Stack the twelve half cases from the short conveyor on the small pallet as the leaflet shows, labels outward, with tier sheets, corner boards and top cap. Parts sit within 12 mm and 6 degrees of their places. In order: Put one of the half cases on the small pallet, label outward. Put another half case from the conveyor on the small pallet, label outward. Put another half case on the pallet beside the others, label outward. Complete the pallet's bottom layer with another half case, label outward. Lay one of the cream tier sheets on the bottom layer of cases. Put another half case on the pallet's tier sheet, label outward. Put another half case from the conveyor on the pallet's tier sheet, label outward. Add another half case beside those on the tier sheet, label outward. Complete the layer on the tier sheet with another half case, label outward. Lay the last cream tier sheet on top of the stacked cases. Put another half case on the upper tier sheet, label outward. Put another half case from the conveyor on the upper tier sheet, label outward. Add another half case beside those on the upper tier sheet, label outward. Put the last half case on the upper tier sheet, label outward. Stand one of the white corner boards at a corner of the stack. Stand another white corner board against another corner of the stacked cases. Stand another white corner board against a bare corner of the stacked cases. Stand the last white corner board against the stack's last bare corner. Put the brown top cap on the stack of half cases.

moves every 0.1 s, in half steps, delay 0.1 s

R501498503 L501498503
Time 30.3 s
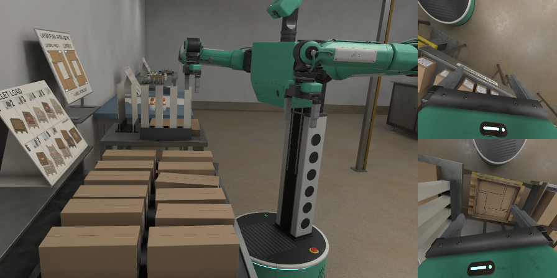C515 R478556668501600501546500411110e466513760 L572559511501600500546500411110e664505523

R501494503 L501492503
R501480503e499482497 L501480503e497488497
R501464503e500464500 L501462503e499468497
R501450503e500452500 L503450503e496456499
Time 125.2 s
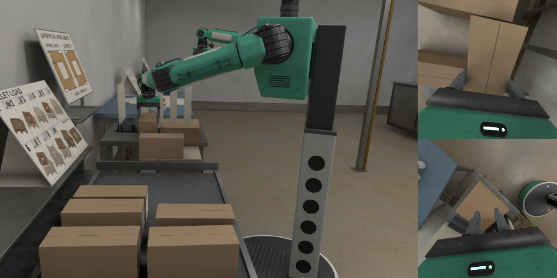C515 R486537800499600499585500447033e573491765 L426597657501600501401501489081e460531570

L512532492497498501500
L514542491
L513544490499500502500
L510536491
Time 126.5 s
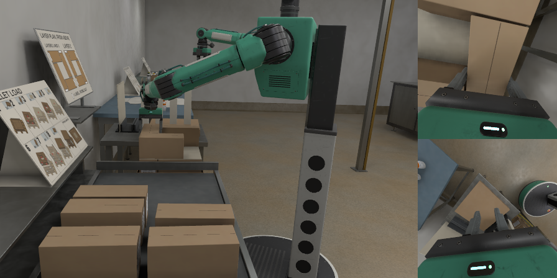C515 R486537800499600499585500447033e573491765 L429611655500600499401500489095e463538570

L499496497
L499494497
L501484496
L501470496
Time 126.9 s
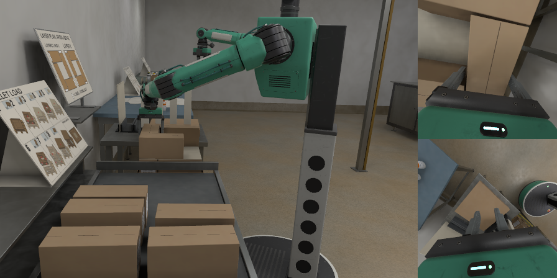C515 R486537800499600499585500447033e573491765 L429610655500600499401500489100e462538569

L501446492500498500500
L503430482500496500500e482466480
L501426460500490500500
L502436434500484500500
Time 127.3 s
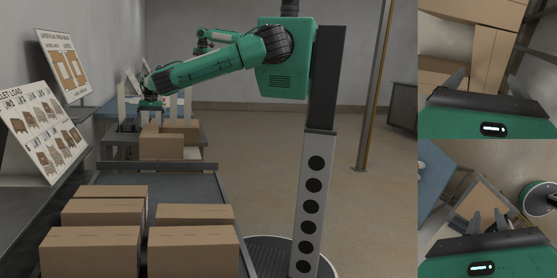C515 R486537800499600499585500447033e573491765 L429597651500600499401499485100e459532563

L501460404500478500500
L504482381500472500500
L503496368501468498500
L504502364499466497500e513500380
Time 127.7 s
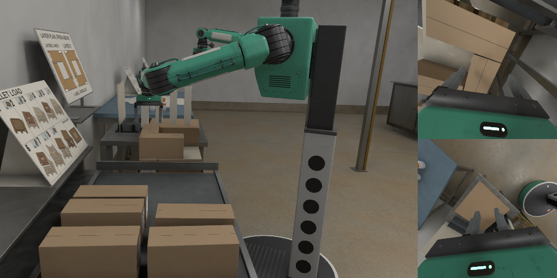C515 R486537800499600499585500447033e573491765 L429592632499600499405499470100e458531547

L503504361499466497500
L505504362501466498500
L505506362501466498500
L503504361498466499500
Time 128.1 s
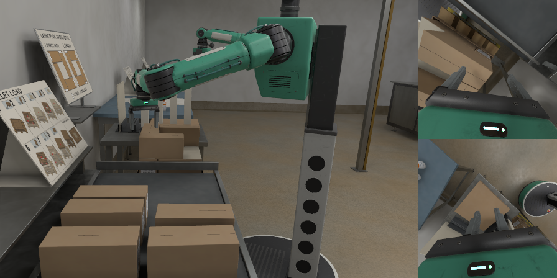C515 R486537800499600499585500447033e573491765 L430592603500600499415500447100e462531520

L503504361498466499500e546480395
L505504362500466500500
L502502363500466500500
L503504361501466498500
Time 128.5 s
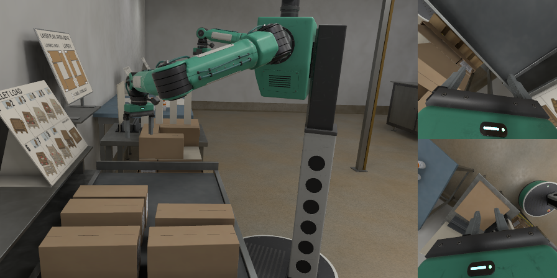C515 R486537800499600499585500447033e573491765 L430593574500600499431499427100e473527496

L502504365501466498500
L502504363500466500500
L504502364500466500500
L505502362500466500500
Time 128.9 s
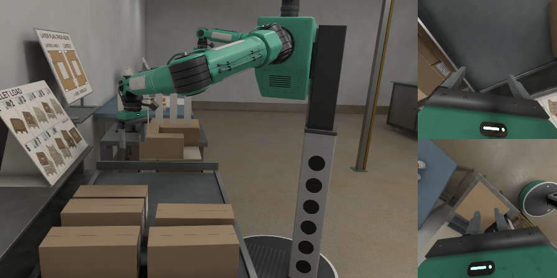C515 R486537800499600499585500447033e573491765 L431594546501600500451500413100e486521477

L504502364500466500500
L504502366498466499500
L502502363498466499500
L504502366500468500500
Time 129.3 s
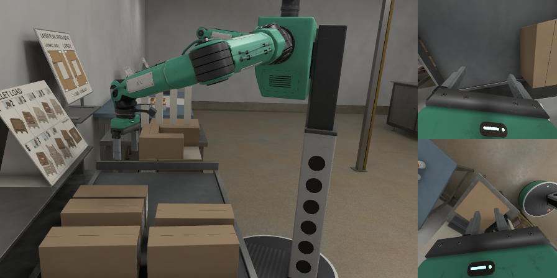C515 R486537800499600499585500447033e573491765 L431595517501600499475500403100e500512465

L504504364500466500500
L505504369500466500500
L503502383500470500500
L503500400500476500500
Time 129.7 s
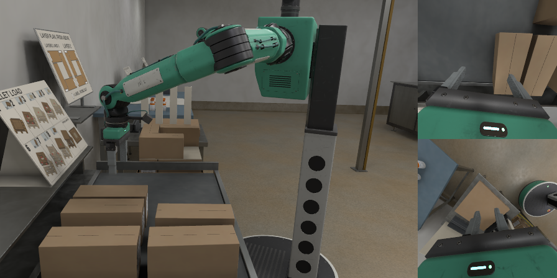C515 R486537800499600499585500447033e573491765 L432596489501600500499500400100e510504459

L502500430500484500500
L502500456500490500500
L502498479497494501500
hold
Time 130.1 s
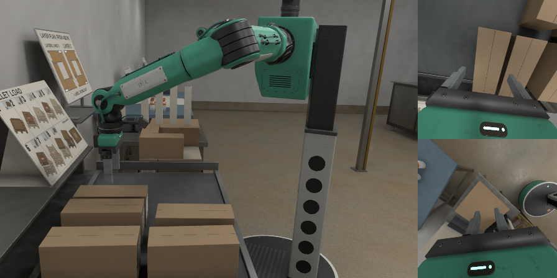C515 R486537800499600499585500447033e573491765 L432596475502600500510500401100e513501457

L502498501500500500500
hold
hold
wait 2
L504498501
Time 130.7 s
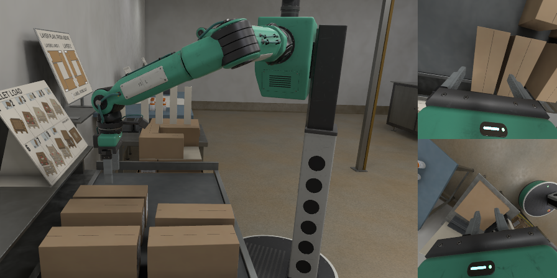C515 R486537800499600499585500447033e573491765 L432596475502600500511500401100e514501457

L503498503
hold
hold
hold
L502504501500500500488
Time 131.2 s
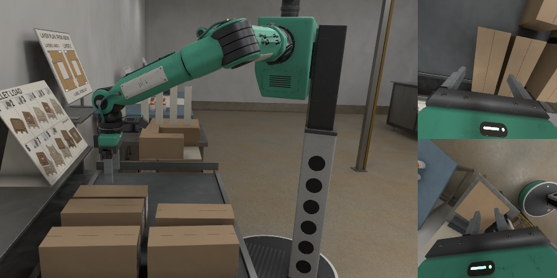C515 R486537800499600499585500447033e573491765 L432596475502600500511500401100e514501457

L502510501
L500520500499500502500
L500528500
L500532500
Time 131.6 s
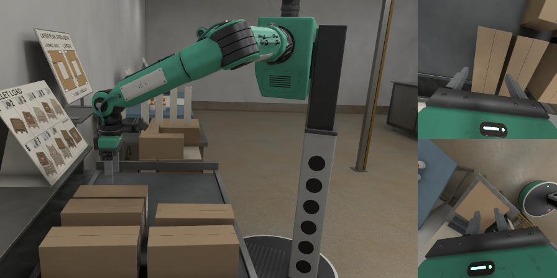C515 R486537800499600499585500447033e573491765 L432598476501600500511500401088e513502457

L498530499499500502500
L500522500
L503514499
L503506499
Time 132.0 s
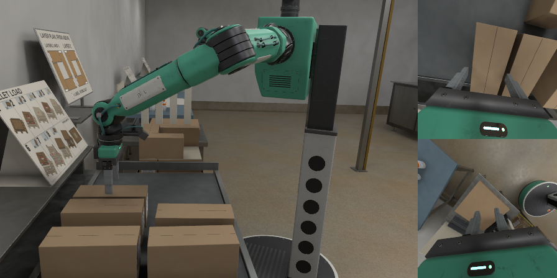C515 R486537800499600499585500447033e573491765 L431605476500600499511499401088e511504458

hold
hold
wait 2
L502500501
L502504501498500499500
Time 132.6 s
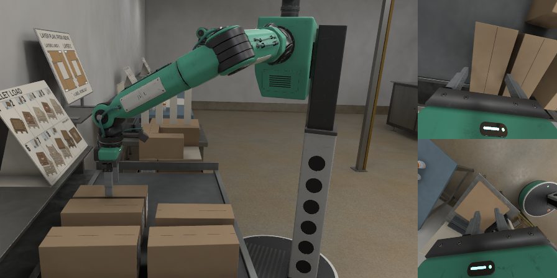C515 R486537800499600499585500447033e573491765 L431606475500600499511499401088e511505458

L502506501
L500508500
L501508498
L503508499
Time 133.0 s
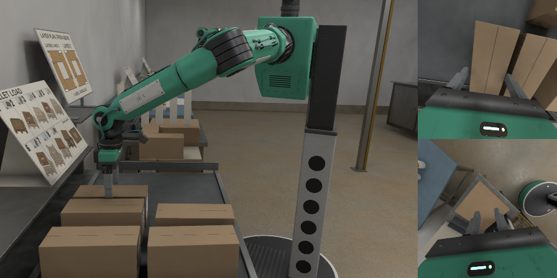C515 R486537800499600499585500447033e573491765 L431608476501600499511499401088e510506459

L503508499
L502508501
L502508501
L502510501
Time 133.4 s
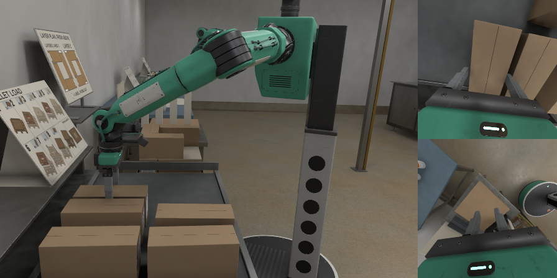C515 R486537800499600499585500447033e573491765 L431610476501600499511499401088e509507459

L502510501
L502508501
L503508499
L503508499
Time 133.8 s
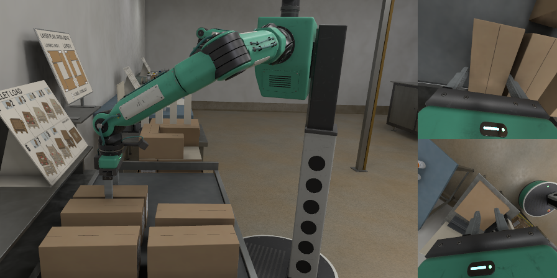C515 R486537800499600499585500447033e573491765 L431613476501600499511499401088e509508460

L503508499
hold
hold
L502498501
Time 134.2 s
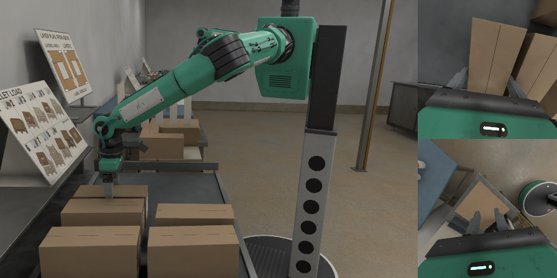C515 R486537800499600499585500447033e573491765 L431614476501600499511498401088e508509460

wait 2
L500498500500500500479
hold
L502500501
hold
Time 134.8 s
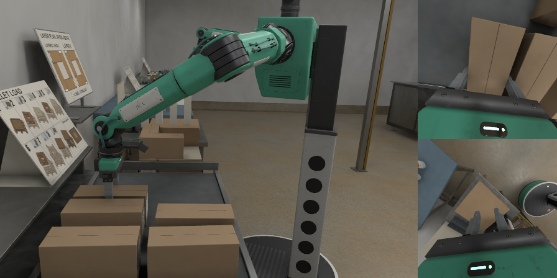C515 R486537800499600499585500447033e573491765 L431614475501600498511498401081e508509460

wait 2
L503486503
L504472510502502501500
L509454527502508501500
L519446550499514502500
